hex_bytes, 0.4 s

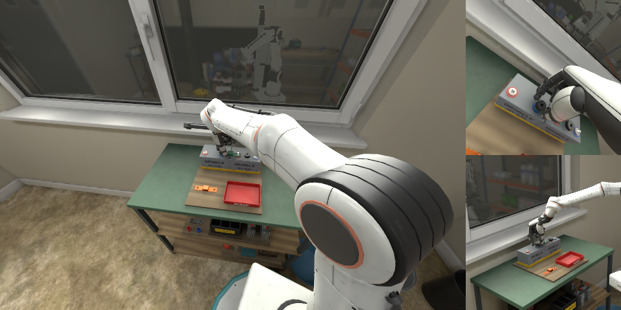R -53 505 572, 0 100 -1, 13 1 99, 3, tips 1 49 177, 42 83 178, 8 64 114, -14 58 101, -30 56 91. Camera 644, 0 69 73, 100 0 0

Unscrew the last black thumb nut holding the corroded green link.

7FE803801800800800DE59007B07FD71184C7FA800800800800800800800800800
